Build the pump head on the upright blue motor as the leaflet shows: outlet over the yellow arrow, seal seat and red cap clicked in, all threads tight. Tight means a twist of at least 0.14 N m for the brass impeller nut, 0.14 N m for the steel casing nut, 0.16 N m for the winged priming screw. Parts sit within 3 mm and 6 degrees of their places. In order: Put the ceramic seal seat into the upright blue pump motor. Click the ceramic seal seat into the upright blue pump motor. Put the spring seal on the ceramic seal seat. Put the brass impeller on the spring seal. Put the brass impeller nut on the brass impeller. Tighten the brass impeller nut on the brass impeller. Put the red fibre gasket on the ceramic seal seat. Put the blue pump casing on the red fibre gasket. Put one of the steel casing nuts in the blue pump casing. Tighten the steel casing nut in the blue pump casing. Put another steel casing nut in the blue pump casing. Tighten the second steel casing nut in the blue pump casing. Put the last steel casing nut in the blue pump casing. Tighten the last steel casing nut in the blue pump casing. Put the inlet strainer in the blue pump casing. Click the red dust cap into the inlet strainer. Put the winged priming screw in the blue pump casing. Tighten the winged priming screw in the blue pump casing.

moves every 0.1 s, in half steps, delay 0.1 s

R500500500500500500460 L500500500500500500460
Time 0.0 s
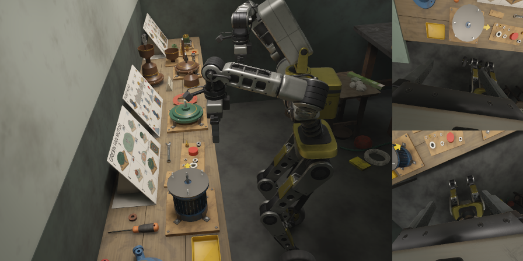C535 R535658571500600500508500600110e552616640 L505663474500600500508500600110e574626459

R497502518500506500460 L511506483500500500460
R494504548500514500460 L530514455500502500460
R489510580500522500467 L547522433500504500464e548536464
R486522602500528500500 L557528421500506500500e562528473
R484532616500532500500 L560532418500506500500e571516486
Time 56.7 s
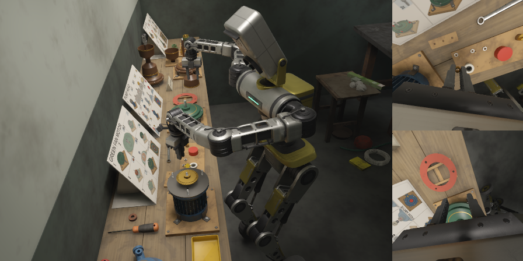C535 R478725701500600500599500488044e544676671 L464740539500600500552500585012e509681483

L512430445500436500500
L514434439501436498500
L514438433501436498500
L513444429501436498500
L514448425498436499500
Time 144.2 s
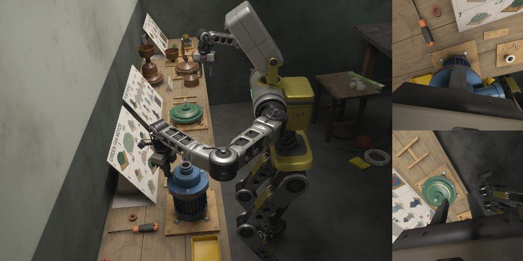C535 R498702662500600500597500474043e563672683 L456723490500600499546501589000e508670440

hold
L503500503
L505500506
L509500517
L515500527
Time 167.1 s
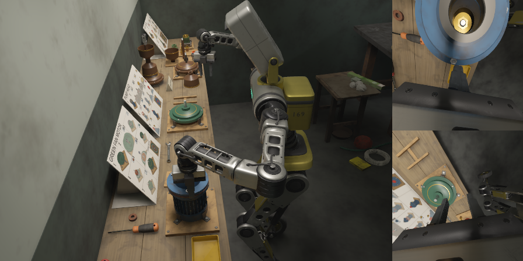C535 R498702662500600500597500474043e563672683 L481723463500600500600500505000e541673424

L480500503
L483500493
L469500491
L454500494
L460500509
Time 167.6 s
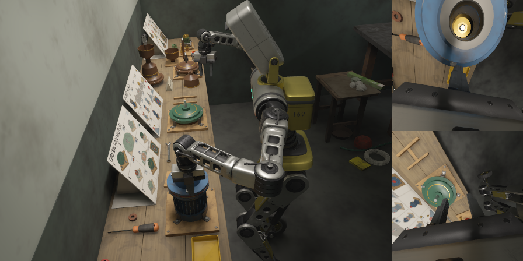C535 R498702662500600500597500474043e563672683 L478723463501600499600499505000e538673425

L478500512
L481500507
L485500495
L510500482
L539500480
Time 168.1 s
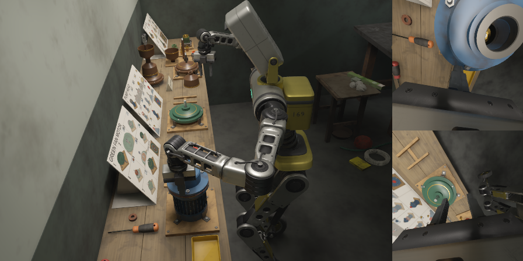C535 R498702663500600500597500474043e563672683 L471723463500600500600500505000e533672427

L556498500
L552498520
L522500523
L490502514
L479502502
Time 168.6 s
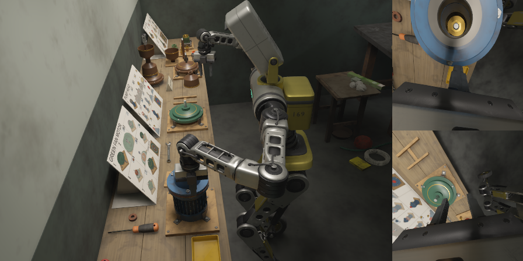C535 R498702662500600500597500474043e563672683 L481723464500600500600500505000e541673424

L486500492
L486500490
hold
hold
hold
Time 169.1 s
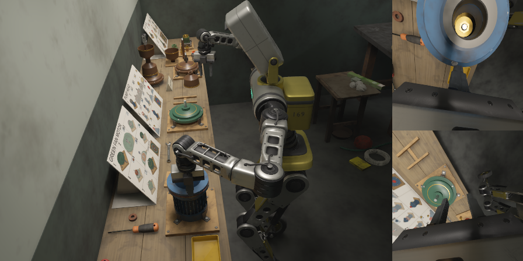C535 R498702662500600500597500474043e563672683 L479723463501600500600499505000e539673425

L480500503
L466500500
L478500491
L506500487
L536498498
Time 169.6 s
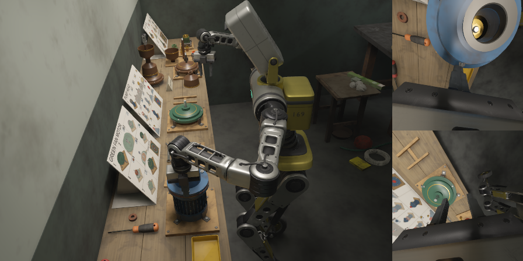C535 R498702662500600500597500474043e563672683 L475723462501600500600499505000e536673426

L545498518
L521500521
L490502514
L480502503
L485500493
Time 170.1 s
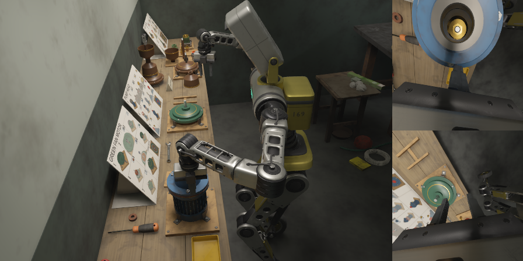C535 R498702662500600500597500474043e563672683 L480723465500600500600500505000e540673425

L486500492
hold
L491500502
hold
L492500500
L498500491
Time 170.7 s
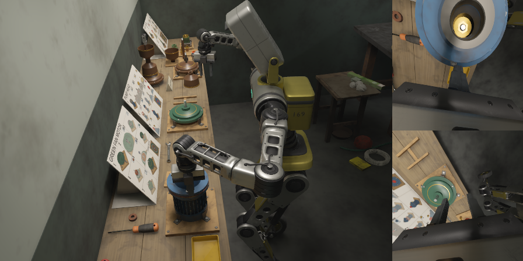C535 R498702662500600500597500474043e563672683 L479723463501600500600499505000e539673425

L501500484501498504524
L489500482
L479500487500500500500
L481500494
hold
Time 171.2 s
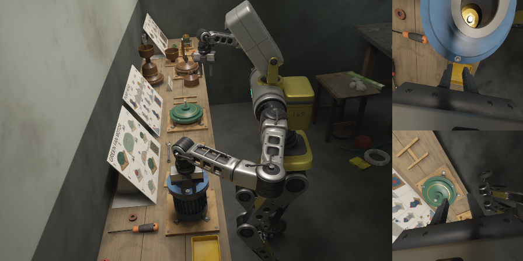C535 R498702662500600500597500474043e563672683 L477723460500600500600500505024e539673425

hold
hold
hold
L505500504500478500495
L509500505500456500500
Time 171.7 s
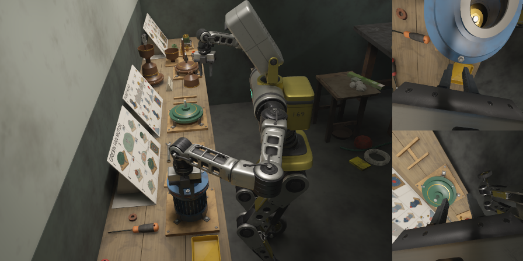C535 R498702662500600500597500474043e563672683 L476723460500600500600500505024e539673425

L510500507500448500500
L508500509500452500500
L499500516500470500500
L493500523500488500500
L491500522e482492505
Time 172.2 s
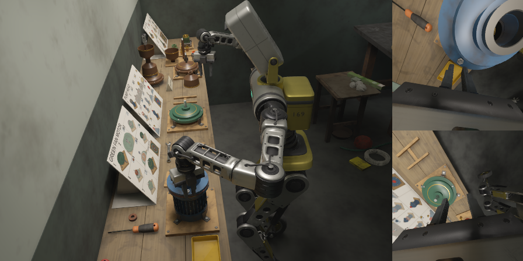C535 R498702662500600500597500474043e563672683 L478723462500600500591500542019e539673425

L494500513
hold
L500502500500500500481
L500500500
hold
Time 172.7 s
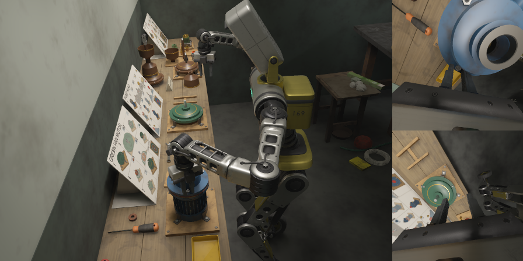C535 R498702662500600500597500474043e563671683 L476723466500600500590500543017e536672426

hold
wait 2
L498500499500522500500
L498500499500542500500
L496500499500550500500
L498500499500552500500
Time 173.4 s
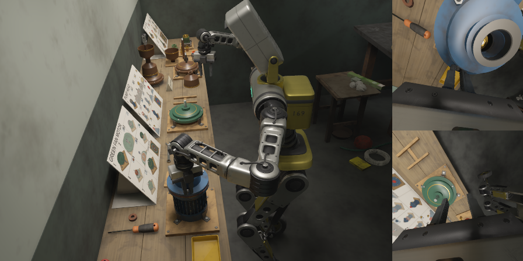C535 R498702662500600500597500474043e563671683 L476723466500600500596500530012e536672426

L498500499500552500500
L498500499500548500500
L498500501500532500500
hold
hold
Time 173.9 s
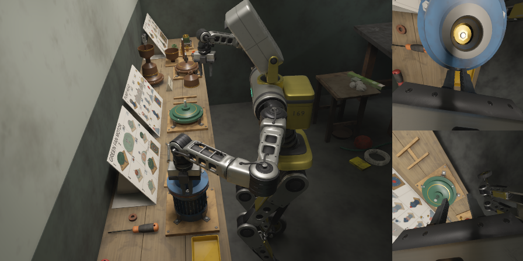C535 R498702662500600500597500474043e563671683 L476723465500600500599500490013e536673426

L500500500500502500510
L500498500500502500506
hold
hold
hold
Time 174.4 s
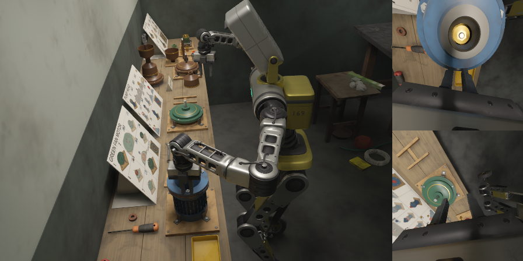C535 R498702662500600500597500474043e563671683 L476723465500600500599500488019e536673426

hold
L500476500
L499450502500498500529
L499428510500494500500
L499418523500492500500
L500416554500488500500
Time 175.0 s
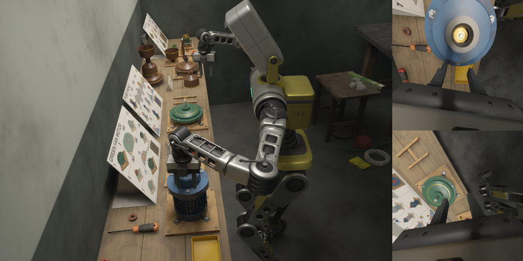C535 R498702662500600500597500474043e563671683 L476714466500600500600500490048e534671426

L502424584500486500500
L501446607500486500500e424470538
L502470618500486500500e419468549
L503492624500486500500e419474555
L502512626500486500500e418482563
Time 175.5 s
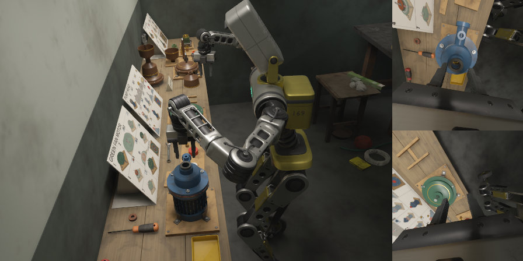C535 R498702662500600500597500474043e563671683 L476697489499600499600501502048e517665434

L501530623502486499500e423490569
L502544618502486499500
L502558611502484501500
L500570604502484501500
L499584594502486501500
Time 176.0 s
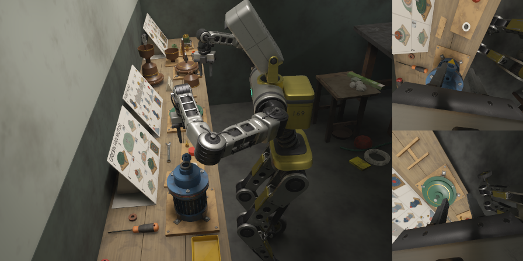C535 R498702662500600500597500474043e563671683 L477705521500600499599500515048e497663453

L500596584502486501500
L500608569502486501500
L500614554502486501500e479548550
L499610537502486501500
L498600522500488500500
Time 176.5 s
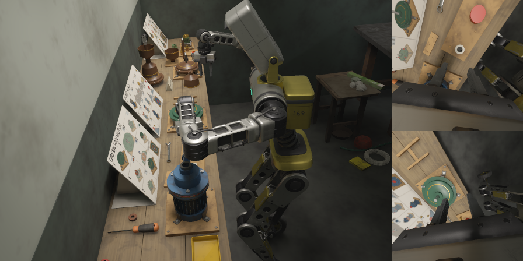C535 R498702662500600500597500474043e563671683 L477731542500600499596500528048e487674471

L499584510500490500500
L499566504502492501500
L499536502
L500512500
hold
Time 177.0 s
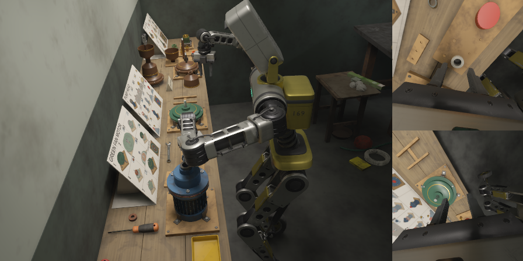C535 R498702662500600500597500474043e563671683 L477751545500600500593500536048e486684475

hold
hold
L498528499
L498552499
L500550500
L500534500
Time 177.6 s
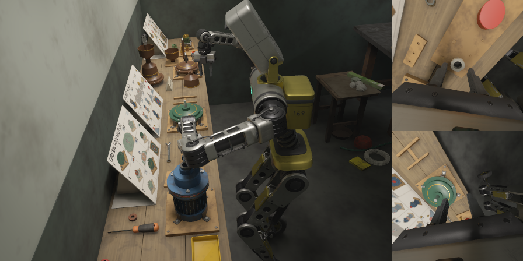C535 R498702662500600500597500474043e563671683 L477756545500600500593500536048e486687475

L500520500499500502500
L500510500
L500504500
hold
hold
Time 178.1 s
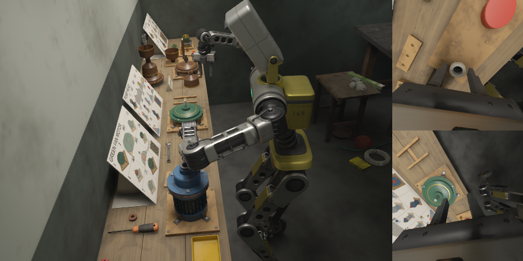C535 R498702662500600500597500474043e563671683 L477762546500600500593500536048e487690476

L500500500500500500460
L500498500500500500460
L500498500500500500460
L498500499500500500490
L498500499500500500490
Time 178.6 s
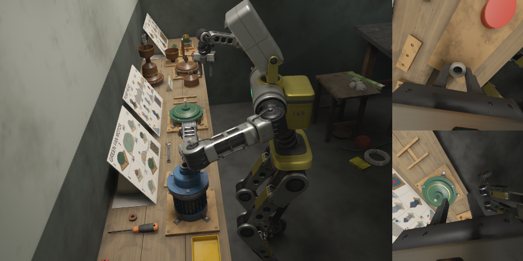C535 R498702662500600500597500474043e563671683 L477762546500600500593500536036e487690476

L500500500500500500490
hold
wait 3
L500482500
L500458500
L499434498e495458490
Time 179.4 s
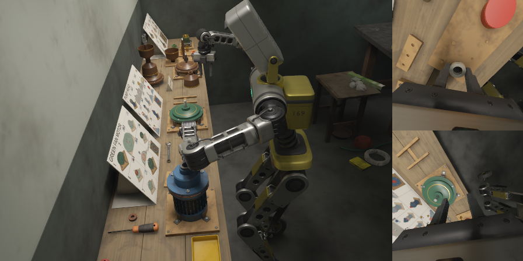C535 R498702662500600500597500474043e563671683 L477760545500600500593500536036e487689476

L499418496
L500400487
L500388479
L501384469
L499386460
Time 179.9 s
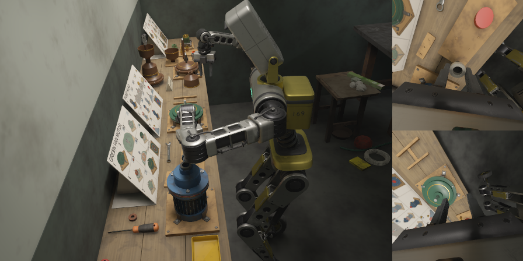C535 R498702662500600500597500474043e563671683 L477737543499600500593501536036e486676471

L499392448
L498398437e530450448
L498406424e538456443
L497414413e546466438
L497426405e553476434
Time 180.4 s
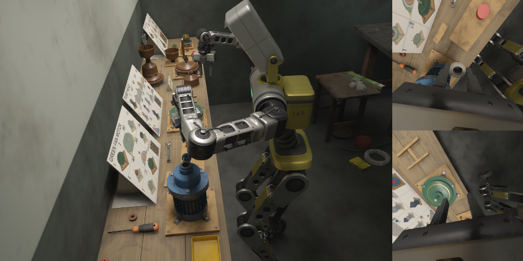C535 R498702662500600500597500474043e563671683 L476708528499600500593501536036e494663458

L497436399
L497450391
L496462386
L497480393
L497496405
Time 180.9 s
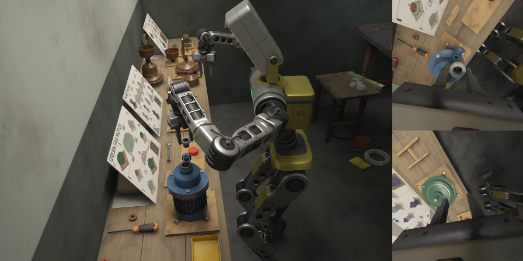C535 R498702662500600500597500474043e563671683 L476692500499600501593500536036e510661441

L496514430
L497524453
L499518477
hold
hold
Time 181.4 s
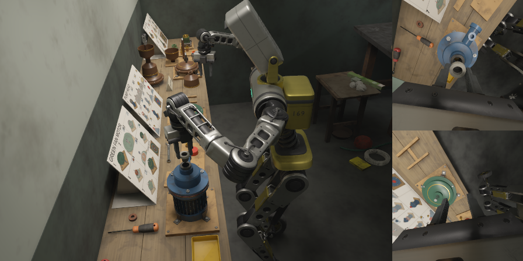C535 R498702662500600500597500474043e563671683 L475695483500600500593500536036e520665433

L500500500
hold
hold
hold
L499514502
L499526502
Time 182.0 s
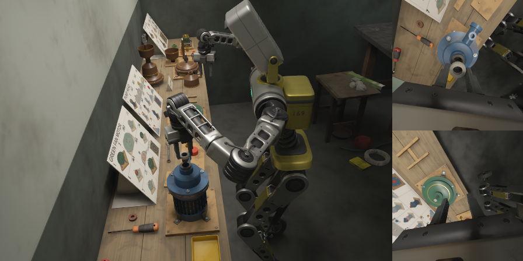C535 R498702662500600500597500474043e563671683 L475695483499600500593501536036e520665433

L500524500
L500516500
L500514500
L500514500
L500518500
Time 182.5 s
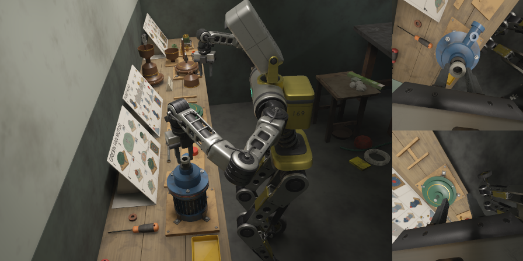C535 R498702662500600500597500474043e563671683 L475700484500600500593500536036e521667432

L500522500
L500520500
L500512500
L500506500
hold
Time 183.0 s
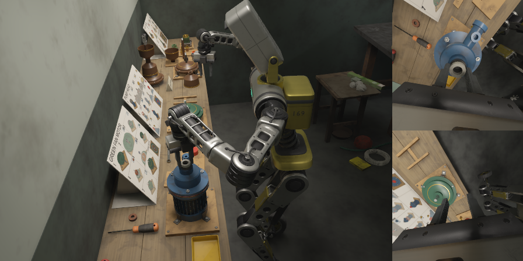C535 R498702662500600500597500474043e563671683 L475705484500600500593500536036e522668432

hold
hold
L500498500500500500512
hold
hold
hold
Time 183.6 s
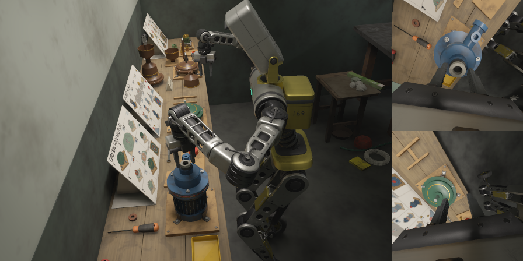C535 R498702662500600500597500474043e563671683 L475705484500600500593500536048e522668431

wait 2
L500486500e497490503
L499468502500500500512e494484505
L501450519500498500500e479478515
L501446544500496500500e460474528
L499468579500494500500e444474540
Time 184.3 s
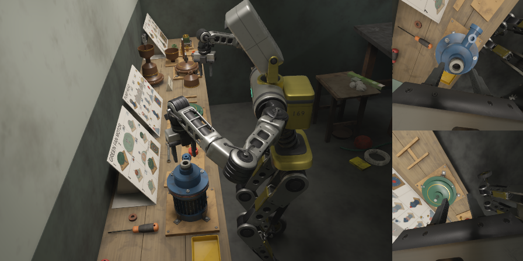C535 R498702662500600500597500474043e563671683 L475697486500600500593500537060e520666433

L500500604501494498500
L502528618501494498500
L503544616500494500500
L502554611500494500500
L501560609500494500500e437510577
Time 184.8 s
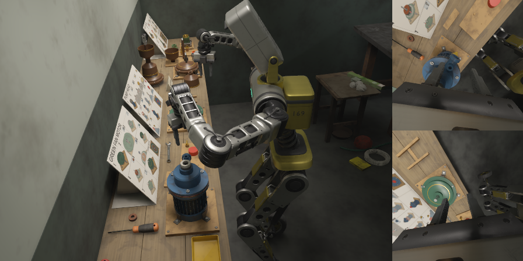C535 R498702662500600500597500474043e563671683 L476701514500600499591500542060e502662447

L501566607502492501500e445510580
L500568604502492501500
L501570602502494501500
L501572602502494501500
L501576601502494501500
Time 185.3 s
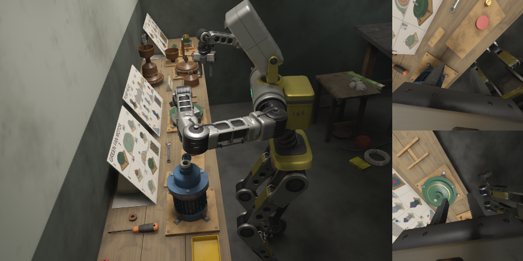C535 R498702662500600500597500474043e563671683 L476719543501600499588500547060e488666469

L500578598502494501500
L499582594501494502500
L498582589501494502500
L499580579500494500500e499536581
L499576565500494500500
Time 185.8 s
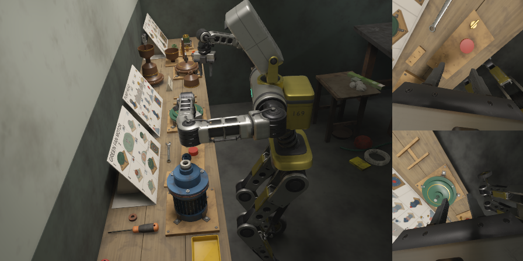C535 R498702662500600500597500474043e563671683 L477740568500600499585500553060e482677494

L499566546
L498554527501496502500
L497530511
L497510503502500501500
hold
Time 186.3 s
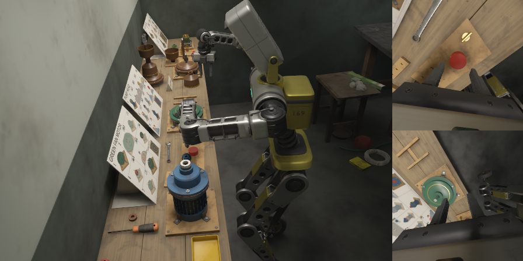C535 R498702662500600500597500474043e563671683 L477753577500600499583500556060e483685507

hold
hold
L499518502
L498534501
L498542501
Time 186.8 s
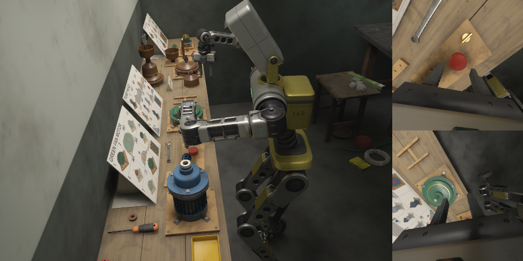C535 R498702662500600500597500474043e563671683 L476755577500600500583500555060e483686507

L499538504
L499536504
L499530502
L500520500
L500508500
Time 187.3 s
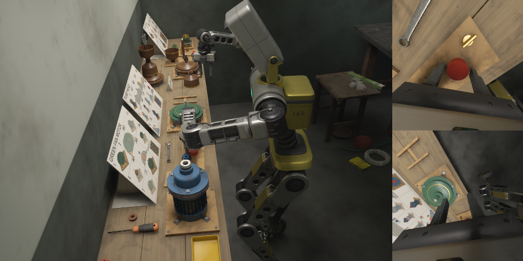C535 R498702662500600500597500474043e563671683 L476765578500600500583500555060e485691508

L500504500
hold
L500500500500500500460
L500498500500500500460
L498500499500500500490
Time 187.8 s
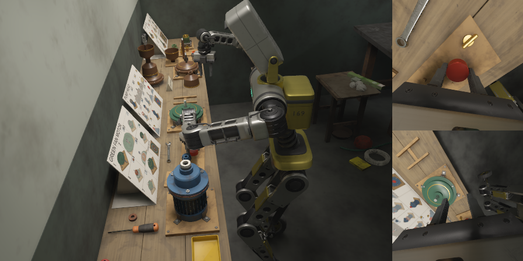C535 R498702662500600500597500474043e563671683 L476765578500600500583500555048e485692508

L498500499500500500490
L500500500500500500490
hold
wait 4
L500480500
L499458496
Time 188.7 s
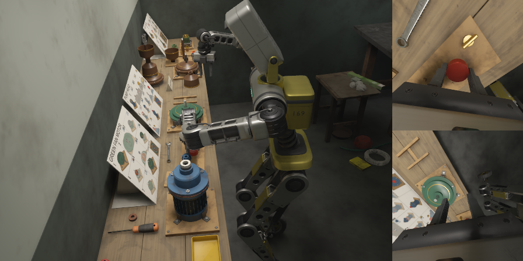C535 R498702662500600500597500474043e563671683 L476765578500600500584500555048e485692508

L499438481e488462476
L501424463e487450454
L499412439
L500406423
L499408412
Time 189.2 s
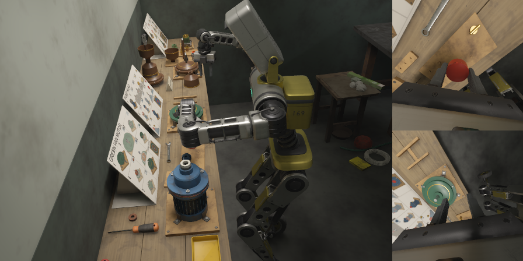C535 R498702662500600500597500474043e563671683 L476746568500600500583500555048e482682499

L500410408
L500414404
L500416402e526454406
L499418399e534456406
L499418399e542462410
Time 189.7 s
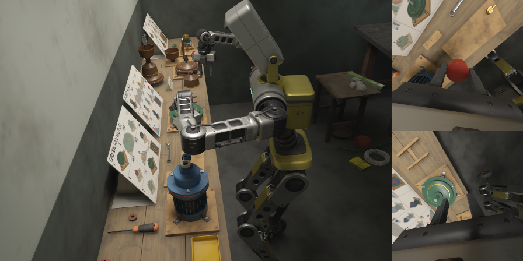C535 R498702662500600500597500474043e563671683 L476722543500600500583500555048e486670474

L499422398e548470416
L500424396e556470419
L501426394
L499428391
L498434387
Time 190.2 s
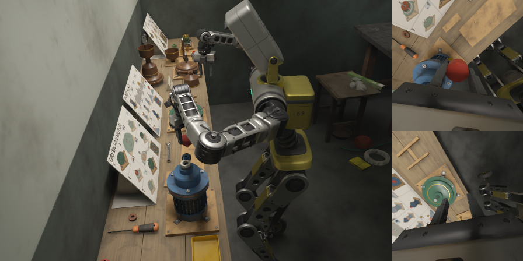C535 R498702662500600500597500474043e563671683 L476701515500600500583500555048e499661451

L498442387
L499458391
L498476401
L499506427
L499530456
